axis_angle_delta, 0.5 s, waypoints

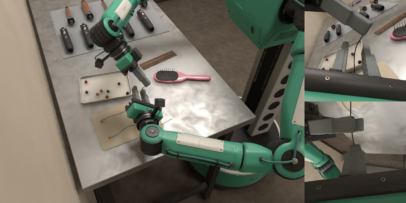R 559 130 146, -47 48 -75, -31 -88 -37, 0. L 587 131 112, -9 -99 -6, -79 11 -61, 24. Base. Camera 716 741 789, -18 -62 -76, -95 31 -3

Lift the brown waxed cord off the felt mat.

right position: 0.0 0.0 0.0
left position: 0.0 0.0 0.1; rotation: -0.72 0.70 -0.05 0.1; gripper: 0.0
base: 0.0 0.0 0.0
